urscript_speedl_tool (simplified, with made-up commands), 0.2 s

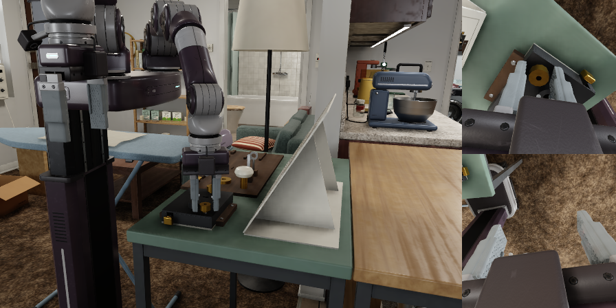R -233 104 564, 1 100 1, -20 1 -98, 94. L -51 301 737, 0 100 -1, -99 0 -15, 33. Base. Camera 352, 0 25 97, 100 -1 0

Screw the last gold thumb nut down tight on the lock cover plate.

right: speedl(in_tool([-0.002, 0.001, 0.000, 0.00, 0.00, 0.00]), a=5)
right: rq_move(0)
left: speedl(in_tool([-0.001, 0.004, -0.004, 0.00, 0.02, -1.98]), a=5)
left: rq_move(165)
set_base([0.000, 0.000, 0.00])
